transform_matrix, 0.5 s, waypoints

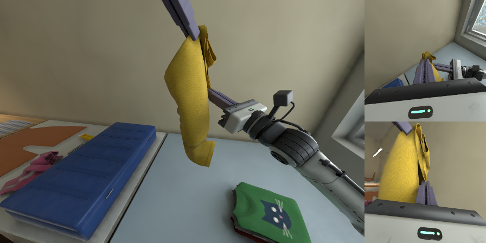R 570 5 1247, 68 69 25, 71 -71 1, 3. L 511 55 1397, 74 -36 -57, -48 -87 -7, 4. Base. Head 10 28. Camera 160 16 1346, 87 15 -47, 17 -98 0
right matrix: -0.183 0.708 0.682 0.570 -0.176 -0.706 0.686 0.005 0.967 0.006 0.254 1.247; gripper: 0.003
left matrix: 0.474 -0.482 0.737 0.511 -0.328 -0.873 -0.360 0.055 0.817 -0.071 -0.572 1.397; gripper: 0.004
base: 0.000 0.000 0.000
head: 0.175 0.487

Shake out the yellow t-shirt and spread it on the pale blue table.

right matrix: -0.173 0.723 0.669 0.568 -0.144 -0.690 0.709 0.001 0.974 0.026 0.223 1.251; gripper: 0.000
left matrix: 0.463 -0.508 0.726 0.509 -0.342 -0.858 -0.382 0.058 0.817 -0.071 -0.572 1.392; gripper: 0.003
head: 0.173 0.489
